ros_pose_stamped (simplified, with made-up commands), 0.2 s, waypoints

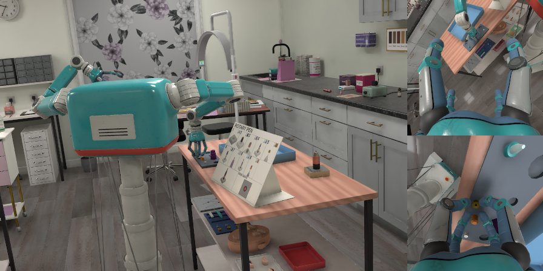R 448 -194 40, 0 1 -100, 2 -100 -1, 26, tips 0 -20 123, 19 0 123, 0 19 123, -19 0 123. L 389 222 433, 9 -76 -64, -96 -23 14, 126, tips 0 73 123, 73 0 123, 0 -73 123, -73 0 123. Base. Camera -1762 -783 658, 95 24 -22, 22 -97 -9
right_pose: {position: {x: 0.4476, y: -0.1938, z: 0.0397}, orientation: {x: -1.000, y: -0.010, z: -0.001, w: 0.004}}
right_gripper: {position: 0.0256}
right_thumb: {thumb_x: 0.0000, thumb_y: -0.0196, thumb_z: 0.1230}
right_index: {index_x: 0.0191, index_y: 0.0000, index_z: 0.1231}
right_middle: {middle_x: 0.0000, middle_y: 0.0194, middle_z: 0.1231}
right_ring: {ring_x: -0.0194, ring_y: 0.0000, ring_z: 0.1229}
left_pose: {position: {x: 0.3893, y: 0.2223, z: 0.4334}, orientation: {x: 0.731, y: -0.537, z: 0.288, w: 0.308}}
left_gripper: {position: 0.1261}
left_thumb: {thumb_x: 0.0000, thumb_y: 0.0727, thumb_z: 0.1231}
left_index: {index_x: 0.0728, index_y: 0.0000, index_z: 0.1231}
left_middle: {middle_x: 0.0000, middle_y: -0.0728, middle_z: 0.1231}
left_ring: {ring_x: -0.0728, ring_y: 0.0000, ring_z: 0.1231}
base: {forward: 0.0000, left: 0.0000, turn_left: 0.000}

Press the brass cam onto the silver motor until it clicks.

right_pose: {position: {x: 0.4483, y: -0.1952, z: 0.0323}, orientation: {x: -1.000, y: -0.009, z: -0.001, w: 0.004}}
right_gripper: {position: 0.0255}
right_thumb: {thumb_x: 0.0000, thumb_y: -0.0191, thumb_z: 0.1235}
right_index: {index_x: 0.0192, index_y: 0.0000, index_z: 0.1232}
right_middle: {middle_x: 0.0000, middle_y: 0.0197, middle_z: 0.1233}
right_ring: {ring_x: -0.0197, ring_y: 0.0000, ring_z: 0.1230}
left_pose: {position: {x: 0.3892, y: 0.2223, z: 0.4334}, orientation: {x: 0.731, y: -0.537, z: 0.288, w: 0.308}}
base: {forward: -0.0001, left: 0.0000, turn_left: 0.000}
